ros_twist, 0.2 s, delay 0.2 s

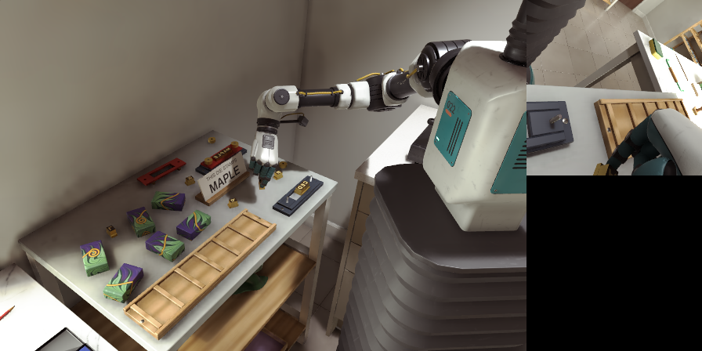R 371 -366 936, 22 1 -98, -3 100 0, 7, tips 15 32 124, 16 62 126, 7 45 63, -10 43 56, -22 42 51. Base. Camera 462 621 1654, -8 -81 -58, -100 7 4

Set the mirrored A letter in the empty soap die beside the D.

twist: {linear: {x: -0.009, y: 0.001, z: 0.004}, angular: {x: 0.00, y: 0.00, z: 0.00}}
gripper: {position: 0.000}
thumb: {thumb_x: 0.000, thumb_y: 0.000, thumb_z: 0.000}
index: {index_x: 0.000, index_y: 0.000, index_z: 0.000}
middle: {middle_x: 0.000, middle_y: 0.000, middle_z: 0.000}
ring: {ring_x: 0.000, ring_y: 0.000, ring_z: 0.000}
little: {little_x: 0.000, little_y: 0.000, little_z: 0.000}
cmd_vel: {linear: {x: -0.005, y: 0.000}, angular: {z: 0.00}}
